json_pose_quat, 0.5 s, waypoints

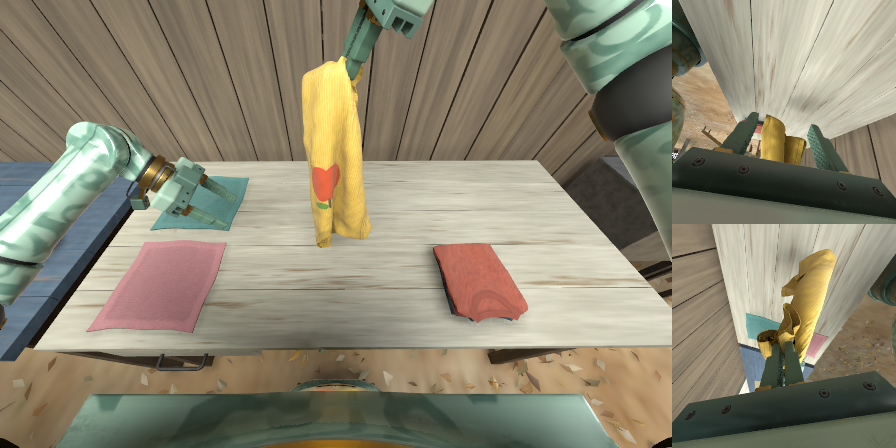R 514 -18 1265, 15 41 -90, -88 -36 -31, 5. L 473 249 1001, 3 -64 -77, 100 3 2, 69. Base. Head 0 52. Camera 136 0 1381, 61 0 -79, 0 -100 0
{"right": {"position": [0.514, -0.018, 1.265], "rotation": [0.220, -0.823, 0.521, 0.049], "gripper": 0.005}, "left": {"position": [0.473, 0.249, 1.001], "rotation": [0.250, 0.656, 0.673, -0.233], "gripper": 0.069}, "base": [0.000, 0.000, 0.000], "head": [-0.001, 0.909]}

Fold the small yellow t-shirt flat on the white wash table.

{"right": {"position": [0.524, -0.019, 1.243], "rotation": [0.179, -0.886, 0.426, -0.027], "gripper": 0.000}, "left": {"position": [0.460, 0.269, 0.994], "rotation": [0.186, 0.677, 0.692, -0.168], "gripper": 0.064}}
